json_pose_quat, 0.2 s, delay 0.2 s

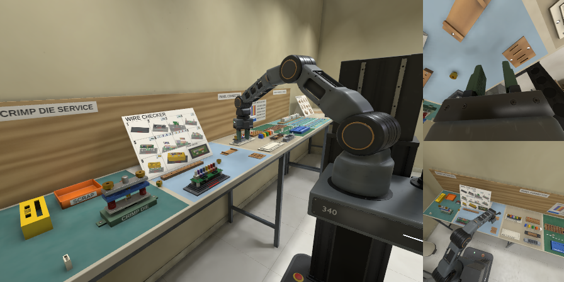R -134 -527 108, 0 -1 -100, -82 57 0, 35. Base. Camera 747 14 366, -73 -64 -26, -65 76 -3
{"arm": {"position": [-0.134, -0.527, 0.108], "rotation": [0.003, 0.464, -0.886, 0.002], "gripper": 0.035}, "base": [0.000, 0.000, 0.000]}

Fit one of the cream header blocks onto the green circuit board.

{"arm": {"position": [-0.135, -0.527, 0.108]}, "base": [-0.117, -0.006, 0.101]}
